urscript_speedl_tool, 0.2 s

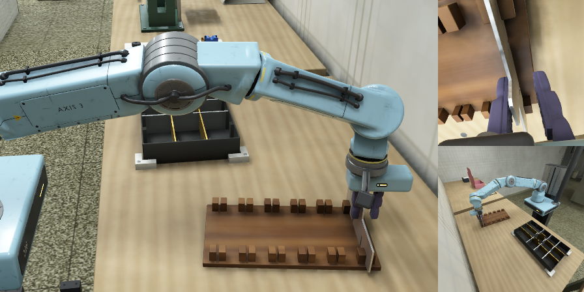R 252 577 787, 0 100 -1, 100 0 -2, 22. Base. Camera 635, 0 49 87, 100 -1 0

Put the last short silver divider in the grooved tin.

speedl(in_tool([0.000, 0.000, -0.002, -0.01, 0.01, 0.00]), a=5)
rq_move(255)
set_base([0.000, 0.000, 0.00])
